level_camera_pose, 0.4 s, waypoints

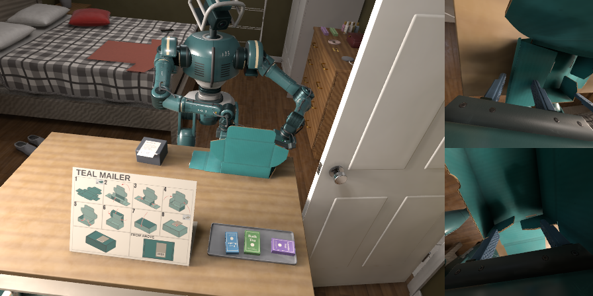R 72 890 1128, 1 100 -2, -11 -1 -99, 86. L 299 885 1109, -29 96 3, -95 -29 9, 54. Base. Camera 973, 4 61 79, 100 -7 0
R518722532501600498489499401086 L575721527471596503405471509054 B500500500

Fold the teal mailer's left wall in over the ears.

R517727532500600500490500401087 L568727526485598486401487510054
